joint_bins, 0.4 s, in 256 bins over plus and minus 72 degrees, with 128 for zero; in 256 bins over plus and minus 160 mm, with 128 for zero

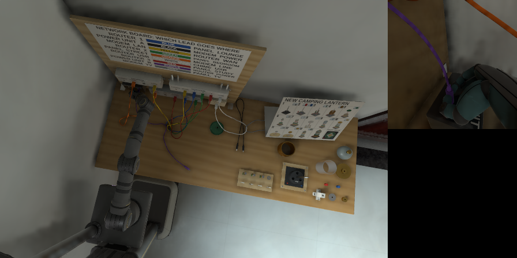R joints 1 69 0 39 56 48 -137, 734 99 72, 66 1 -75, -1 100 0, 2, tips 18 28 91, 16 47 91, 5 38 53. Torso joints 504. Base. Camera 323 -296 1356, 19 2 -98, 18 -98 1

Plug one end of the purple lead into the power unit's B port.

131 109 133 158 132 120 115 22 128 119 130 127 136 130 128 128 128 128 128 128 128
